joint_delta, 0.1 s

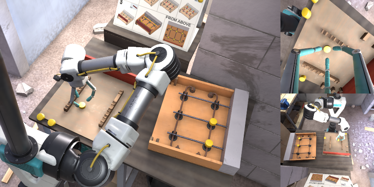R joints 117 15 -112 126 99 -66 105, 422 67 61, 0 0 -100, 100 -1 0, 45, tips 0 -29 199, 25 14 200, -25 15 200. Torso joints 280. Base. Camera -236 -400 1243, 55 16 -82, 37 -93 6

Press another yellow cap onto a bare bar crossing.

R499502498502496502501500t500500500i501500500m500501500 B500500500
